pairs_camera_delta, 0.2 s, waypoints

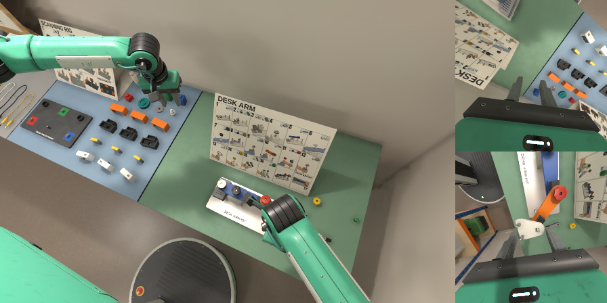R 142 222 720, 12 42 90, 43 -84 33, 63. L -184 -161 817, 11 42 90, -99 1 12, 37. Base. Camera 968, -11 -42 -90

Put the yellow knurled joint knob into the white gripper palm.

R: position x=+10 y=-18 z=-14 rotation rx=+0.2 ry=+0.4 rz=+1.2 grip=-20 | L: position x=+0 y=+0 z=+0 | base forward=+0 left=+0 turn_left=+0.0
